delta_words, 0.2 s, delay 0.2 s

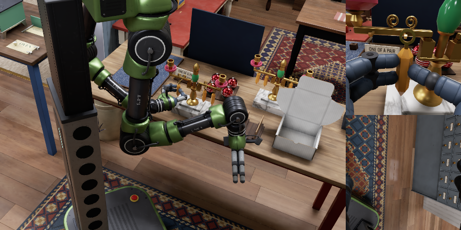R 282 1012 856, 10 77 -63, -20 -60 -77, 126, tips 0 -75 146, 12 74 147, -12 74 147. L 84 1078 1417, 47 0 88, 88 -1 -47, 9, tips 0 14 129, 12 -13 131, -12 -13 131. Base. Camera 1221, 3 66 75, 100 -5 0

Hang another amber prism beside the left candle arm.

R right 0t500500500i500500500m500500500 L right 1 away 3 tipaway 0 close 9t500497499i500504498m500504498 B500500500
